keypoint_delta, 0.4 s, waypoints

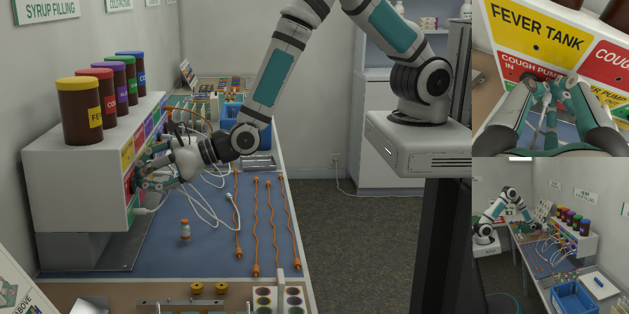R -222 390 997, -94 32 -8, 12 57 82, 5, tips 0 -6 143, 9 -3 141, 5 6 144, -7 16 144, -14 -6 144. Base. Camera 1375, -1 33 94, 100 2 0

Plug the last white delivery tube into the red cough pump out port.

R489500499498492493500503509t500516489i482506486m485480481r514476482l523509483 B500500500
